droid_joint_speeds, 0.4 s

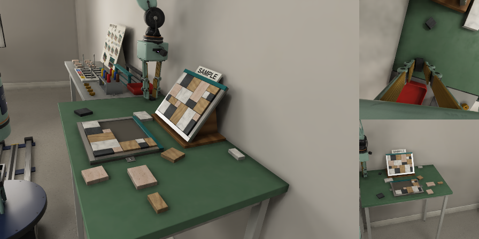R joints 17 45 106 0 29 63, 754 -218 31, 0 0 -100, -98 -18 0, 34. Torso joints 164. Base. Camera 309 -1283 384, 46 80 -38, 88 -47 8

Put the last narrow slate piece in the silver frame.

[0.00, 0.00, 0.00, 0.00, 0.00, 0.00, 0.89, 0.000, 0.000, 0.000, 0.000]
